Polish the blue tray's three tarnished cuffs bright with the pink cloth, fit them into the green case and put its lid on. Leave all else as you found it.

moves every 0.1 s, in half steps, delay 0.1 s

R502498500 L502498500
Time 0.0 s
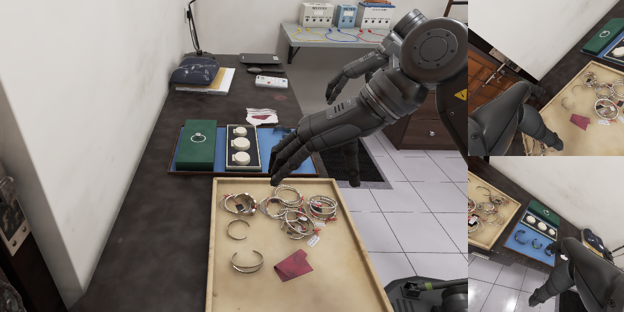C534 R582591456500600500402500518096t515488623i521606624m504606625r487607622l472604602e647570515 L531574349500600500598500482096t515512623i521394624m504394625r487393622l472396602e589570289

B502497501
B508490505
B517480511
B525470516
B532461520
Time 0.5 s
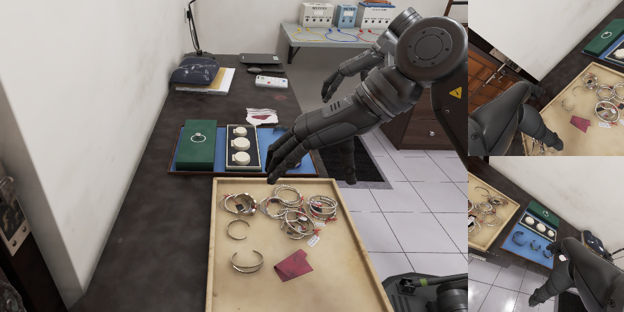C534 R578590459500600500401500516096t515488623i521606624m504606625r487607622l472604602e642570518 L529574351500600500599500484096t515512623i521394624m504394625r487393622l472396602e588570292

B538455523
B542451526
B543449527
B543448528
B541451526
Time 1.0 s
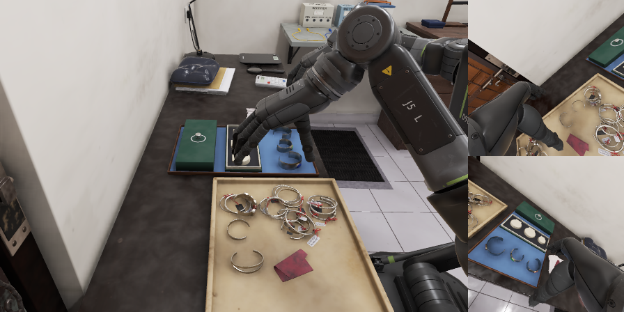C534 R555591478500600500400500508096t515488623i521606624m504606625r487607622l472604602e616570540 L516575366500600500600500492096t515512623i521394624m504394625r487393622l472396602e581570310

B538455524
B532462520
B525470516
B517480511
B508490505
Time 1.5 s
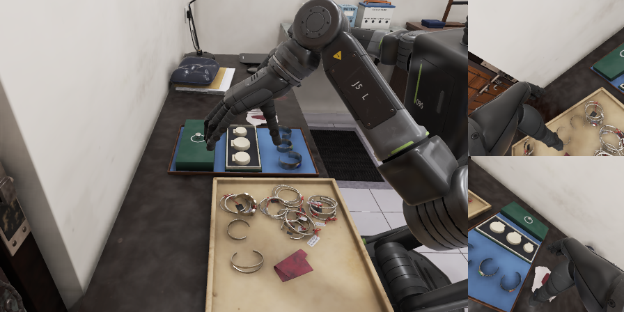C534 R535591491501600500400501500096t515488623i521606624m504606625r487607622l472604602e590570558 L504574376500600500600500500096t515512623i521394624m504394625r487393622l472396602e573570326

hold
hold
hold
hold
hold
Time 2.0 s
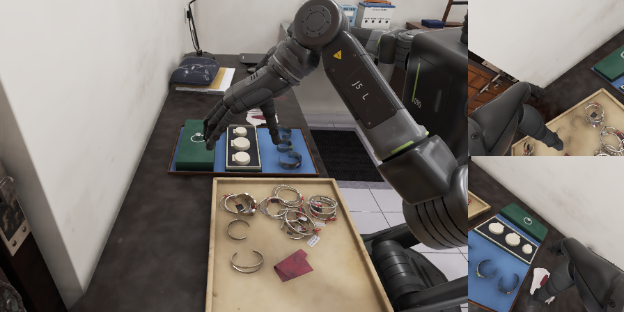C534 R535590491500600500400500500096t515488623i521606624m504606625r487607622l472604602e587570560 L504574376500600500600500500096t515512623i521394624m504394625r487393622l472396602e572570328

hold
hold
hold
L502498500
Ri501500500r500495501
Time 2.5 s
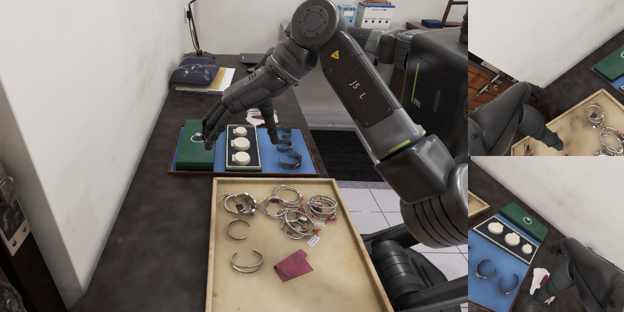C534 R534591491500600500400500500096t515488623i521606624m504606625r487607622l472604602e587570560 L504574377500600500600500500096t515512623i521394624m504394625r487393622l472396602e572570328

Rm501500500r500472499l501485506
Ri502500500m502500500r501440477l505454502
Rr502441452l507436478
Rr504465447l506452454
Rr502491466l504479458
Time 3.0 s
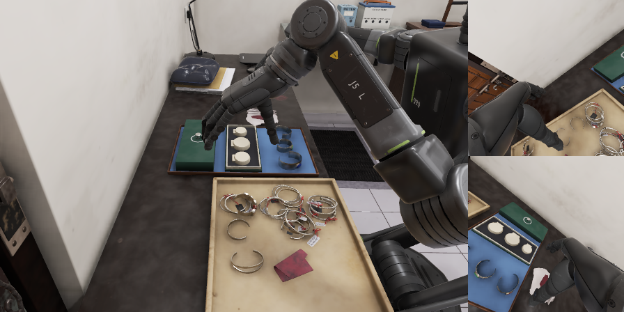C534 R534591491500600500400500500096t515488623i523605624m506606625r490543589l477547595e587570560 L504574377500600500600500500096t515512623i521394624m504394625r487393622l472396602e572570328

Rl501499476
hold
Rr500500499
Li499500500m500513500r500505501
Rl500500499 Li496500500m500539491r500528499l501515506
Li495500500m501557468r501560478l505546502
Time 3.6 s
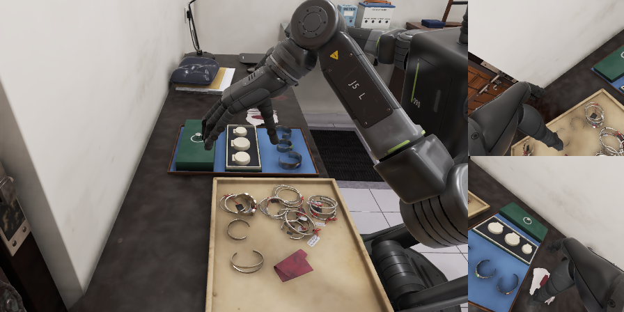C534 R534591491500600500400500500096t515488623i523606624m506606625r490540567l478539560e587570560 L504574377500600500600500500096t515512623i521394624m504396625r487394622l472396602e572570328

Li495500500m502547453r502560452l507564478
Lm502524459r504536447l506548454
Ll503521458
Ll500500478
Ll501500496
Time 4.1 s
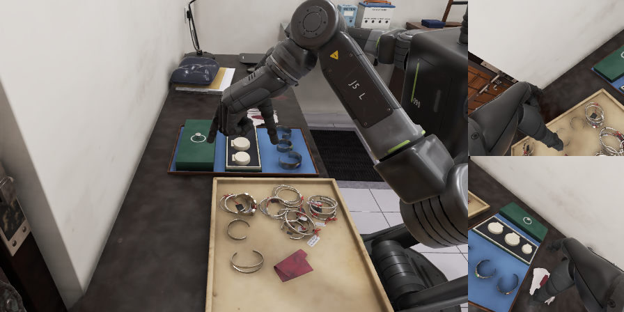C534 R534591491500600500400500500096t515488623i523606624m506606625r490540566l478539560e587570560 L504574377500600500600500500072t515512623i515395624m506456576r490460569l478462567e572570328

Lm500500499r500500499l501500498
R502500498 Ll501500498
R504502496496500496500
R508508492494498494500 Ll500500498
R510510488488498490500 Ll500500499
R514516482486498486500e506500506
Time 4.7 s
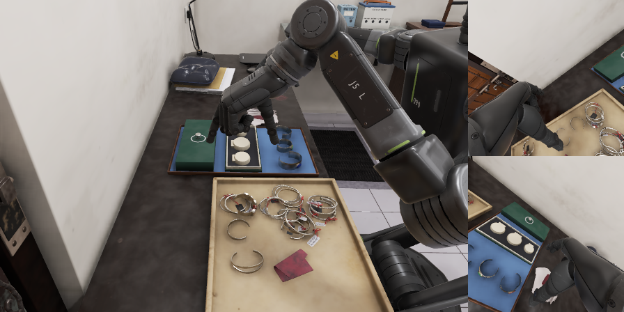C534 R535592490503600497400503499096t515488623i523606624m506606625r490540566l478539560e587570560 L504574377500600500600500500072t515512623i515395624m506456574r490460566l479461560e572570328

R516516478480500482500e508498506
R520518474476500478500e508498506
R523520470472500475500e510504506
R527520465467502473500e510506506
R529514461463504469500e512504508
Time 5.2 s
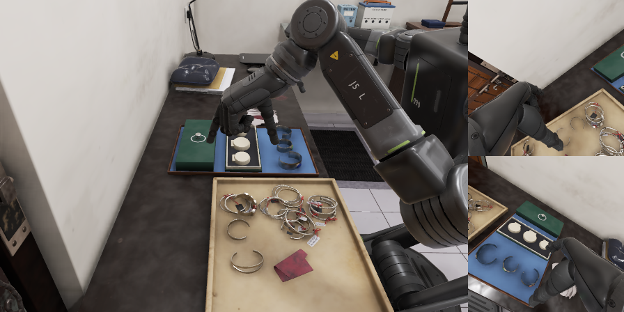C534 R539596483519596479402519497096t515488623i523606624m506606625r490540566l478539560e589571561 L504574377500600500600500500072t515512623i515395624m506456574r490460566l479461560e572571328

R531510459457506465500e514504508
R529502457453510461500e516504510
R527496455447514457500e518506510
R523484456445518455500e518506510
R515470456441524453500e520504512
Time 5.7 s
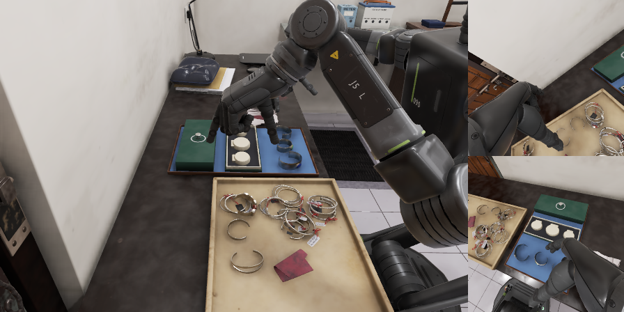C534 R547597472543572445412546492096t515488623i523606624m506606625r490540566l478539560e592572563 L504574377500600500600500500072t515512623i515395624m506456574r490460566l479461560e572570328

R507456458437528451500e520502512
R499442460435532451500e520500512
R487426462431534449500e518498510
R479410466429538449500e516494508
R468398475427540449500e514492508
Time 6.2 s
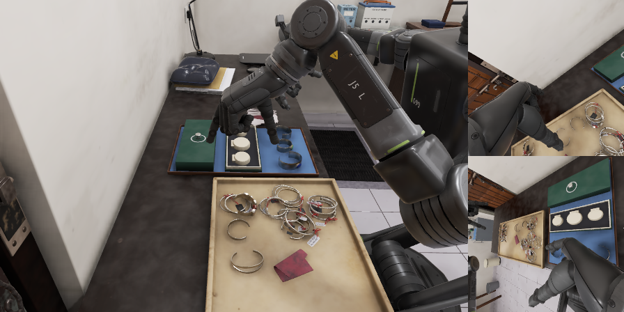C534 R547582461543515411433571479096t515488623i523606624m506606625r490540566l478539560e597572566 L504574377500600500600500500072t515512623i515395624m506456574r490460566l479461560e572570328

R460392487427542449500e516490510
R446392501427546445500e514488508
R432402519429552441500e516488508
R423420539431554437500e516488508
R415444558435556433500e516490508
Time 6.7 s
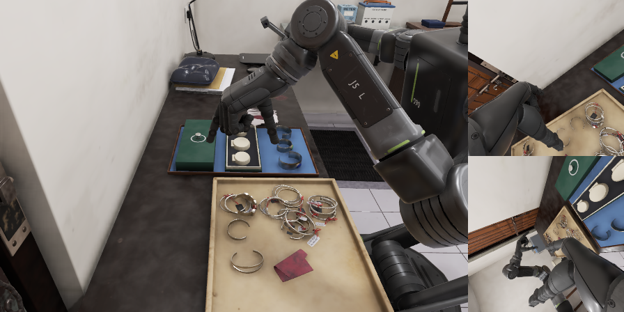C534 R532556461500451413454578457096t515488623i523606624m506606625r490540566l478539560e600569568 L504574377500600500600500500072t515512623i515395624m506456574r490460566l479461560e572570328

R407472574437560427500e516488508
R410502586443562423500
R418536596447562419500
R432564601450562415500
R452592603454562413500e516492506
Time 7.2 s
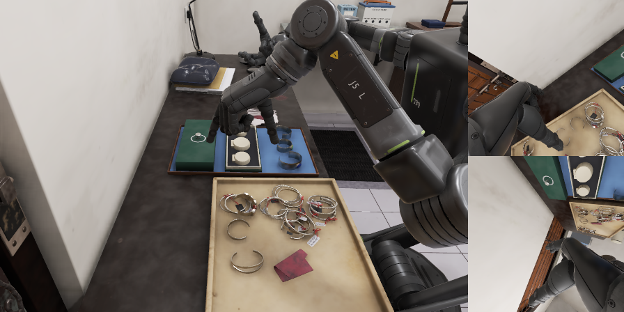C534 R509555481430441459475573437096t515488623i523606624m506606625r490540566l478539560e604566570 L504574377500600500600500500072t515512623i515395624m506456574r490460566l479461560e572570328

R474612600462562411500e516494506
R496626590468560411500e510498504
R511626576472554412500
R521622560478550416500
R525604540485540420500
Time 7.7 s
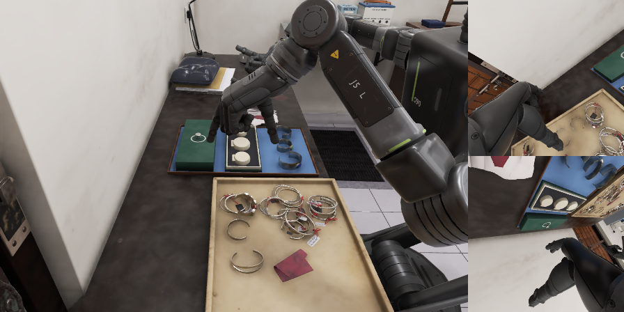C534 R504585505401501511492565425096t515488623i523606624m506606625r490540566l478539560e608565571 L504574377500600500600500500072t515512623i515395624m506456574r490460566l479461560e572570328

R524588518487532424500
R526570496489524426500e444502477
R530554477489516430500e437508471
R535542465489508432500e437510469
R541528457489502434500e439504467
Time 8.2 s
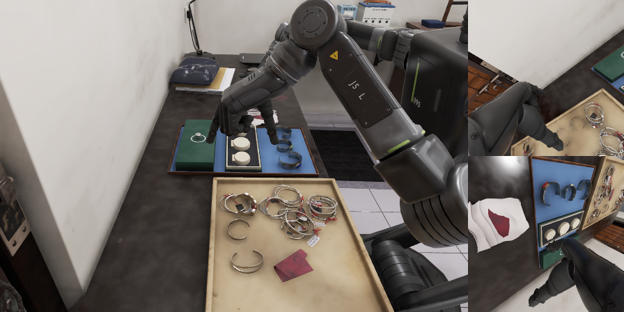C534 R510606507423557528513557419096t515488623i523606624m506606625r490540566l478539560e598565567 L504575377500600500600500500072t515512623i515395624m506456574r490460566l479461560e572570328

R547518451489498438500e443506467
R551506449487494442500e449508467
R553498449487490444500e453508467
R553490451487488448500e457508467
R551484455487486452500
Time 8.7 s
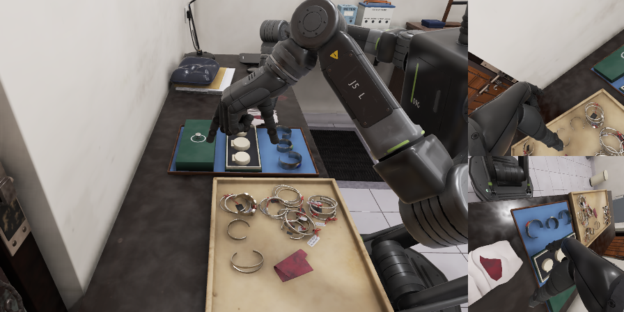C534 R523610496458589519539536415096t515488623i523606624m506606625r490540566l478539560e586567559 L504574377500600500600500500072t515512623i515395624m506456574r490460566l479461560e572570328

R547478459487484458500
R541476465487484462500
R537474467489484468500
R534474473489486472500
R530476479492486476500
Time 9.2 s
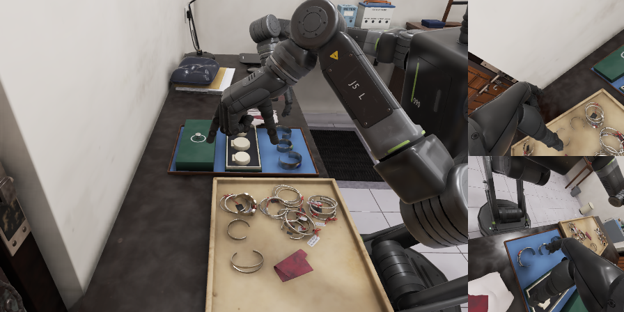C534 R534606486487599506558513419096t515488623i523606624m506606625r490540566l478539560e578568553 L504575377500600500600500500072t515512623i515395624m506456574r490460566l479461560e572570328

R524480486492488480500
R518484488494490486500
R512488492496494490500
R508492496
R504496498
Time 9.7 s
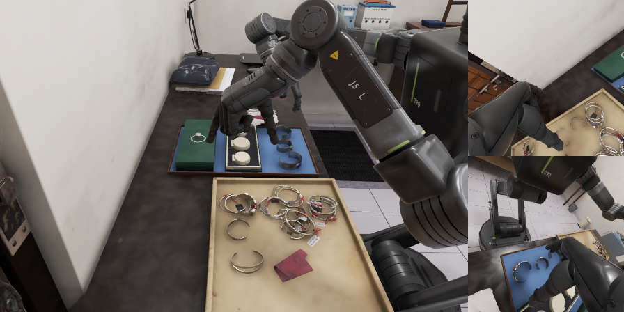C534 R539602483500600500565500424096t515488623i523606624m506606625r490540566l478539560e575568550 L504574377500600500600500500072t515512623i515395624m506456574r490460566l479461560e572570328

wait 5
R504496500
hold
hold
hold
R502506500t500502500i500495501m500498500 L512516490500492500500t500498501i500506502
R502512500t500507501i500490501m500493500 L522534482500482500500t500493502i500513502
